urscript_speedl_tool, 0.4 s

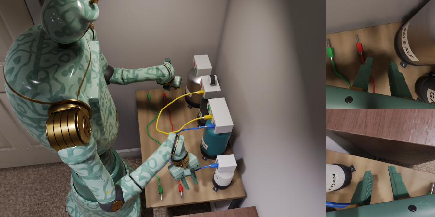R 123 1110 490, 34 87 -36, -84 11 -54, 29. L 56 1090 1000, 19 88 43, 95 -6 -31, 29. Base. Camera 1998, 1 79 62, 100 -1 0

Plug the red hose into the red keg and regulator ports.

speedl(in_tool([-0.139, 0.028, 0.063, -0.47, 0.03, 0.52]), a=5) # right
rq_move(188) # right
speedl(in_tool([-0.022, -0.079, 0.122, 0.39, 0.02, -0.57]), a=5) # left
rq_move(188) # left
set_base([0.000, 0.000, 0.000])
